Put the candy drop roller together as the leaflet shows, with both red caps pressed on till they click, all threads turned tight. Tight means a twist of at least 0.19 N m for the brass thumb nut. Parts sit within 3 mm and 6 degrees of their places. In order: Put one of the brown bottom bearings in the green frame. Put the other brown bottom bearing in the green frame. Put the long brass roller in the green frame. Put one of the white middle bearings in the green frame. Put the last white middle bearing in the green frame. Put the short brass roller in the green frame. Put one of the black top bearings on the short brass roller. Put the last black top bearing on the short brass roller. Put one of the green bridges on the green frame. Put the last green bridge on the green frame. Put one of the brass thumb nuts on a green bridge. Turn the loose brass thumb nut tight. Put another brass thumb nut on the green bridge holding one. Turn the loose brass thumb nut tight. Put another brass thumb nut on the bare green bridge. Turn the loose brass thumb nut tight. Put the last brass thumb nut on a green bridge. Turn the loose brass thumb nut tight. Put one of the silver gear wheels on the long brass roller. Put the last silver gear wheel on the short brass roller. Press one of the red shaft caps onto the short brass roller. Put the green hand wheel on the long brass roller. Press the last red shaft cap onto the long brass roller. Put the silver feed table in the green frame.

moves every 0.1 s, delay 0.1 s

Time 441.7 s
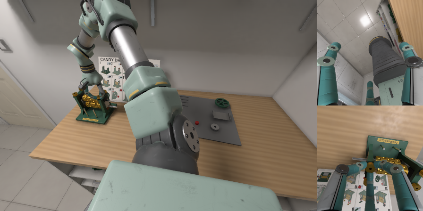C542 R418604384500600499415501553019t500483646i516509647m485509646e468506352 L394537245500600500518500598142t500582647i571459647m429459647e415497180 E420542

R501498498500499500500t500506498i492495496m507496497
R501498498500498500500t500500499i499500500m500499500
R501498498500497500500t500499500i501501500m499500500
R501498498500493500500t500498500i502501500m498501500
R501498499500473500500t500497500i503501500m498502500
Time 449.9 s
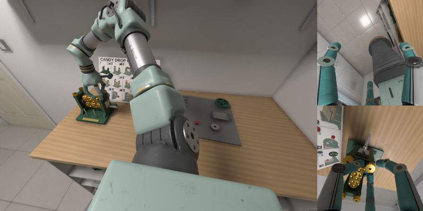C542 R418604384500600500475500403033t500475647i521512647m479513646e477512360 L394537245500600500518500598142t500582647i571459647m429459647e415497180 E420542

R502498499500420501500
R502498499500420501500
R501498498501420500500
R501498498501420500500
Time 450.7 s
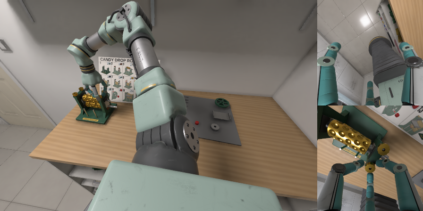C542 R418604384499600500600501495033t500475647i521512647m479513646e481517364 L394537245500600500518500598142t500582647i571459647m429459647e415497180 E420542

R501498498500419501500
R501498498500419500500
R501498499501420500500e498508503
R501498499500420500500
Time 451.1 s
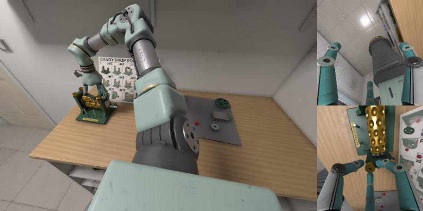C542 R418604384499600499566501575033t500475647i521512647m479513646e482519365 L394537245500600500518500598142t500582647i571459647m429459647e415497180 E420542

R501498499500420501500
R501499499500420500500
R502499498500424500500t500504500i496498500m503498500
R501498498501445500500t500512500i490494500m510494500
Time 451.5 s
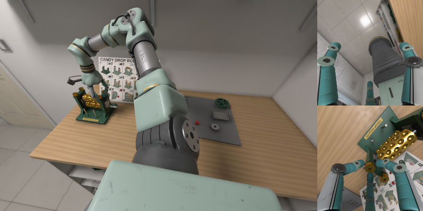C542 R418604384500600499484501599033t500476647i521512647m479513646e483521366 L394537245500600500518500598142t500582647i571459647m429459647e415497180 E420542

R501498498500470500500t500502499i497498499m502498499
R501498498500491500500t500507497i491495496m509495496
R501498499500504500500t500511494i485491491m514492492
R501498499500527500500t500508497i490494495m510495496
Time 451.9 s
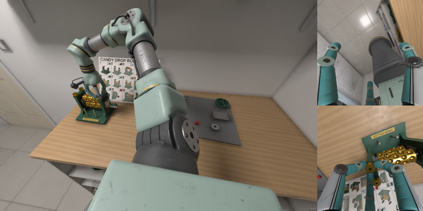C542 R418604384500600499450501586021t500481646i516509646m484509645e482521366 L394537245500600500518500598142t500582647i571459647m429459647e415497180 E420542

R502497499500550500500t500509496i489494494m511494495e498501500
R502497499500569500500i487494494
R502497499500577500500m511493494
R501498499500580500500t500511495i485494492m512492493
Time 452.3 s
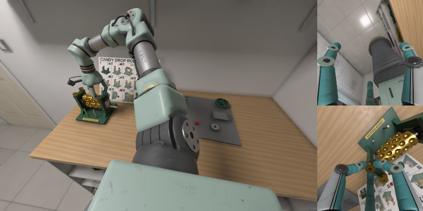C542 R418604384500600498500502600020t500482646i516508646m485509645e483521366 L394537245500600500518500598142t500582647i571459647m429459647e415497180 E420542

R501498499500580500500t500513494i483493491m514491492
R502497498500581500500t500514493i481492489m516490490e495498498
R502497498500580500500
R502497498500581499500
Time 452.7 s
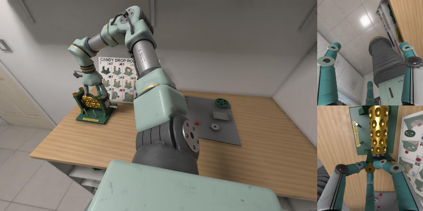C542 R418604384499600499577502563019t500482646i516508646m485509645e482520365 L394537245500600500518500598142t500582647i571459647m429459647e415497180 E420542

R502497498500580499500
R502497498500580499500
R502497498500580500500
R502497498500580500500e492496496
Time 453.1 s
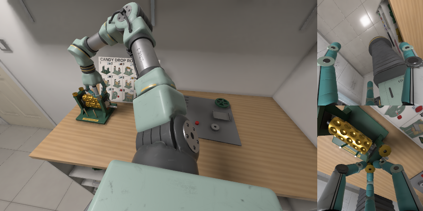C542 R418604384499600500595501469019t500482646i516507645m485509645e481517364 L394537245500600500518500598142t500582647i571459647m429459647e415497180 E420542

R501497498500581500500
R501497498500580499500
R501497498500581499500
R501497498500580499500e489495494
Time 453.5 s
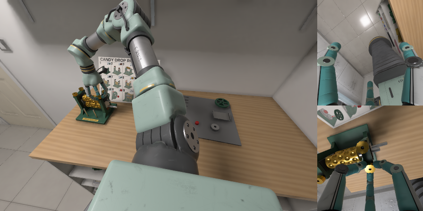C542 R418604384500600500546500411019t500483646i516508645m485509645e480516363 L394537245500600500518500598142t500582647i571459647m429459647e415497180 E420542

R501497498500580500500
R501497499500580500500i481493490m516489490
R501497499500580500500
R501497499500581500500
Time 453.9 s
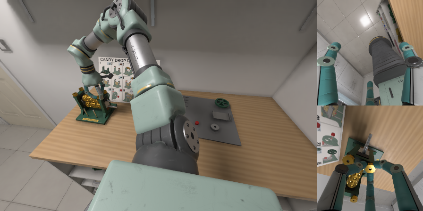C542 R418605384500600500460500408019t500483645i515508646m485509645e478514361 L394537245500600500518500598142t500582647i571459647m429459647e415497180 E420542

R501497499500580500500
R501497499500580500500
R501497499500580500500
R501497499500580500500e484494489
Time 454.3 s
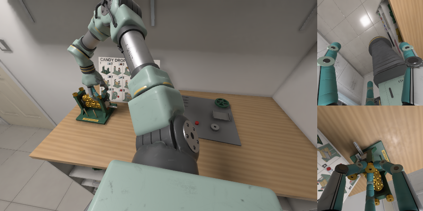C542 R418605384500600499404500473019t500483645i516508646m485509645e474510358 L394537245500600500518500598142t500582647i571459647m429459647e415497180 E420542

R501497499500576500500
R501497499500556500500
hold
R501497499500512500500
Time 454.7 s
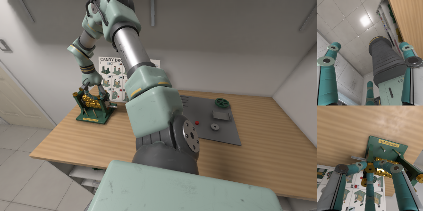C542 R418604384500600499414501551019t500483645i515508646m485509645e470507354 L394537246500600500518500598142t500582647i571459647m429459647e415497181 E420542

hold
hold
hold
R501497499500498500500t500507497i490496496m508494496
R501497499500497500500t500501500i499500500m501500500
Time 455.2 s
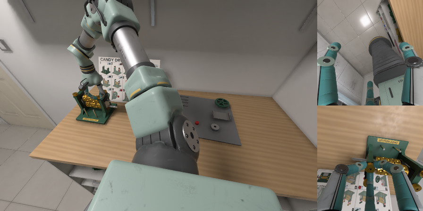C542 R418604384500600499415501553019t500483645i515508646m485509645e470507354 L394537246500600500518500598142t500582647i571459647m429459647e415497181 E420542

R501497499500496500500t500499500i501501500m499501500
R502498499500493500500t500498500i502501500m498501500
R501498499500473500500t500497499i502502499m497501499
R502498499500450500500
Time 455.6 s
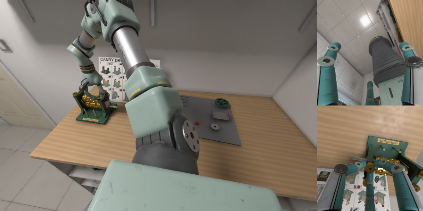C542 R418604384500600499413501550024t500480646i518509646m483510646e470507354 L394537246500600500518500598142t500582647i571459647m429459647e415497181 E420542

R501498498500431500500
R502498498500423501500t500499500i502501500m499501500
R501498498500421501500t500498501i502501501m499501501
R502499498501420501500i502501501m498502501
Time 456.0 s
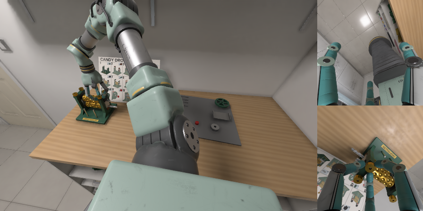C542 R418604384501600499401500490028t500478645i519511646m481510645e473509356 L394537246500600500518500598142t500582647i571459647m429459647e415497180 E420542

R501499498501420500500e508514511
R501499498501420500500m499501501
R501498499500420500500t500499500i501501500
R502498499500420500500
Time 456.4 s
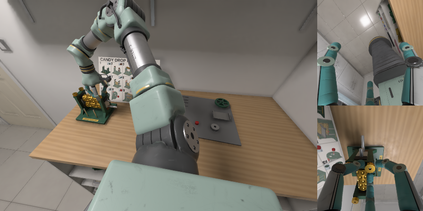C542 R418604384500600500445500416032t500476646i521511646m479512646e477513360 L394537245500600500518500598142t500582647i571459647m429459647e415497180 E420542

R502498499500420500500
R502498498501420501500
R501498498500420501500
R501498498500420501500
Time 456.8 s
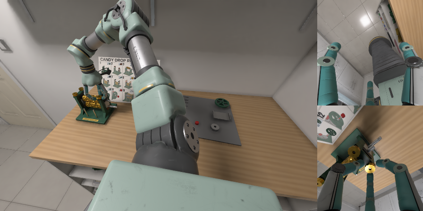C542 R418604384500600500530500405033t500475646i521512646m479512647e479515362 L394537245500600500518500598142t500582647i571459647m429459647e415497180 E420542

R501498499500420500500
R501499499501420500500
R501499499501420500500
R501499498500420501500
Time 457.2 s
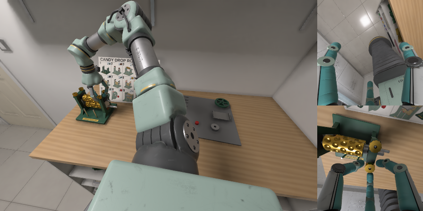C542 R418604384499600500593500463033t500475646i521512646m479512647e481517364 L394537245500600500518500598142t500582647i571459647m429459647e415497180 E420542

R502498498500420501500
R501497498500420501500e501509504
R501498499501420501500
R501498499501420500500
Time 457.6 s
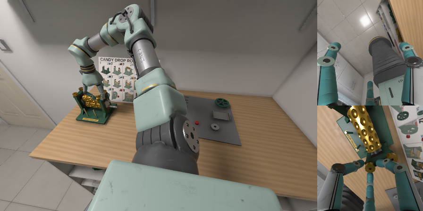C542 R418604384499600499587501549033t500475646i521512646m479512647e482519365 L394537245500600500518500598142t500582647i571459647m429459647e415497180 E420542

R502498499501420500500
R501498499500419500500
R501498498500419500500
R501498499500424500500t500503500i497498500m504498500
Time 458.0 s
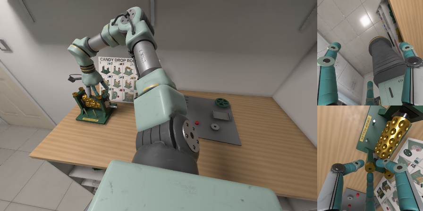C542 R418604384499600499517501599033t500475646i521512646m479512647e483521366 L394537245500600500518500598142t500582647i571459647m429459647e415497180 E420542

R501498498500446500500t500511500i490494500m510494500
Rt500505500i496498500m503498499
Rt500507497i490495495m510494495
Rt500514492i482489488m520489487
